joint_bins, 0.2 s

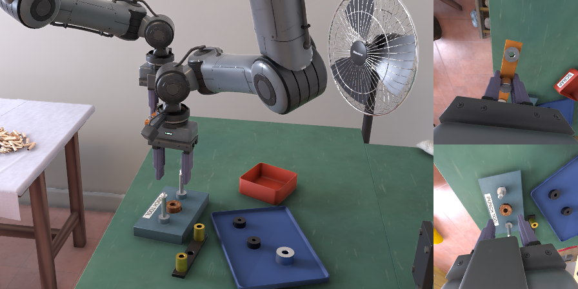R joints 9 15 -49 86 -63 -70 110, 287 -53 109, 0 0 -100, 0 -100 0, 50. L joints 32 0 -28 48 -49 -71 -109, 524 72 146, 0 0 -100, 0 -100 0, 25. Torso joints 698. Base. Camera -756 -457 702, 87 26 -42, 30 -95 3

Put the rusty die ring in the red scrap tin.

130 130 122 124 138 133 123 137 128 128 128 128 128 128 128 41 128 128 128 128
